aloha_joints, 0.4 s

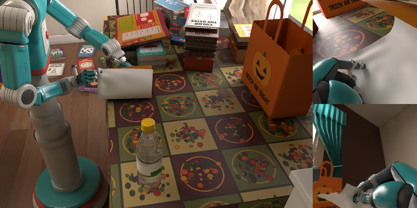R joints -8 22 -53 97 62 85 -20, 260 -91 871, 99 11 -1, 8 -64 76, 0, tips 6 27 83, 11 33 83, 4 29 44, -7 28 39, -14 27 35. L joints 40 17 -63 81 30 -36 64, 371 -64 790, -9 -61 -79, -99 13 2, 46, tips 12 9 81, 15 -69 82, 4 -23 48, -6 -23 42, -13 -23 39. Torso joints 348. Camera 326 -1000 1432, 12 77 -63, 99 -16 -1
[0.698, 0.289, -1.103, 1.416, 0.520, -0.633, 1.119, 0.72, 0.012, 0.009, 0.081, 0.015, -0.069, 0.082, 0.004, -0.023, 0.048, -0.006, -0.023, 0.042, -0.013, -0.023, 0.039, -0.147, 0.378, -0.918, 1.688, 1.077, 1.486, -0.349, 0.00, 0.006, 0.027, 0.083, 0.011, 0.033, 0.083, 0.004, 0.029, 0.044, -0.007, 0.028, 0.039, -0.014, 0.027, 0.035, 0.348]

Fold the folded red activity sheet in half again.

[0.695, 0.285, -1.104, 1.412, 0.514, -0.630, 1.119, 0.70, 0.009, 0.008, 0.082, 0.014, -0.070, 0.082, 0.004, -0.023, 0.048, -0.007, -0.022, 0.042, -0.013, -0.023, 0.039, -0.129, 0.408, -0.940, 1.617, 0.998, 1.386, -0.494, 0.01, 0.011, 0.038, 0.080, 0.014, 0.022, 0.079, 0.004, 0.029, 0.045, -0.007, 0.028, 0.039, -0.014, 0.027, 0.035, 0.348]
